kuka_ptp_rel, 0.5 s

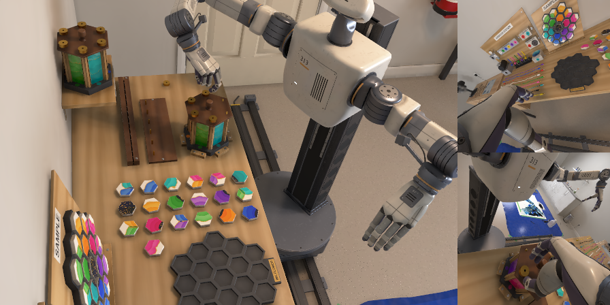R joints 113 71 -101 117 135 -79 -63, 378 -231 199, 0 0 -100, -31 95 0, 36, tips 15 21 124, 23 73 125, 6 72 125, -10 40 66, -21 39 59. L joints 89 93 -53 105 92 -89 13, 429 499 308, 0 0 -100, -100 0 0, 96, tips 15 12 123, 21 -106 124, 4 -106 125, -13 -107 122, -28 -104 102. Torso joints 624. Base. Camera 1175 665 1197, -49 -46 -74, -76 64 11

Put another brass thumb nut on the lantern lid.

R: PTP_REL {A1 0.59, A2 -0.41, A3 1.04, A4 -0.63, A5 0.82, A6 -1.11, A7 0.78}
R: GRIP(36.5)
